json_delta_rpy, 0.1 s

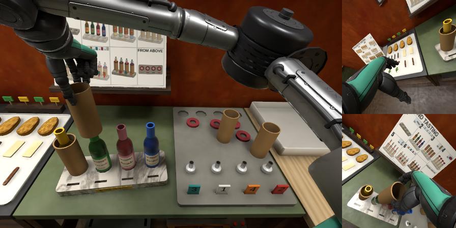R 518 39 327, 0 2 -100, 97 -26 0, 51, tips 15 14 124, 24 80 126, 6 80 125, -10 42 56, -22 41 51. L 431 370 242, 0 0 -100, -100 0 0, 96, tips 15 12 123, 21 -106 124, 4 -106 125, -13 -107 122, -28 -104 102. Base. Head -22 33. Camera 125 -32 536, 72 -31 -62, -37 -93 4

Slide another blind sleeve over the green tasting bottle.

{"right": {"position": {"x": 0.3, "y": 0.1, "z": -15.7}, "grip": 0.38}}
